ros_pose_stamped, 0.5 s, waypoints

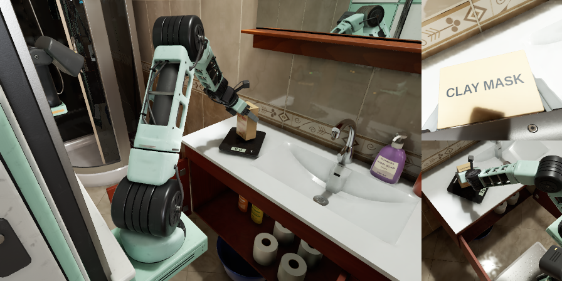R 821 116 995, 72 -18 -67, -25 -97 -1, 79. Camera 76 -490 1426, 56 65 -51, 75 -66 -1
pose: {position: {x: 0.8211, y: 0.1159, z: 0.9955}, orientation: {x: 0.907, y: -0.119, z: 0.401, w: 0.049}}
gripper: {position: 0.0792}

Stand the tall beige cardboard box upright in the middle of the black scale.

pose: {position: {x: 0.8228, y: 0.1160, z: 0.9909}, orientation: {x: 0.907, y: -0.118, z: 0.401, w: 0.049}}
gripper: {position: 0.0763}
